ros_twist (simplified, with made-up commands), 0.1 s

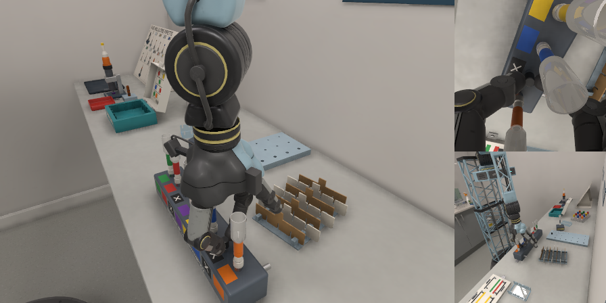R 538 -285 89, 4 1 -100, 91 41 4, 9, tips 0 -18 175, 30 99 175, 0 15 177, -30 108 170. Base. Camera 405 -584 434, 37 78 -50, 90 -44 -2

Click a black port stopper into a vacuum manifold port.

twist: {linear: {x: 0.000, y: 0.000, z: 0.000}, angular: {x: 0.00, y: 0.00, z: 0.00}}
gripper: {position: 0.010}
thumb: {thumb_x: 0.000, thumb_y: -0.011, thumb_z: 0.001}
index: {index_x: 0.000, index_y: 0.000, index_z: 0.000}
middle: {middle_x: 0.000, middle_y: 0.010, middle_z: -0.003}
ring: {ring_x: 0.000, ring_y: 0.000, ring_z: 0.000}
cmd_vel: {linear: {x: 0.000, y: 0.000}, angular: {z: 0.00}}
